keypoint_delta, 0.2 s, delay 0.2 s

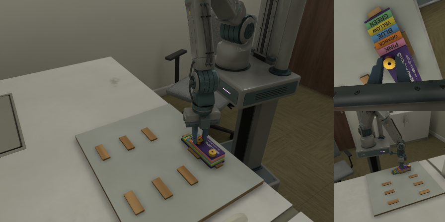R 110 567 681, -1 100 0, 99 1 16, 22. Base. Camera 645, 0 55 83, 100 0 0

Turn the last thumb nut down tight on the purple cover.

R499501500520501529484500471 B500500500
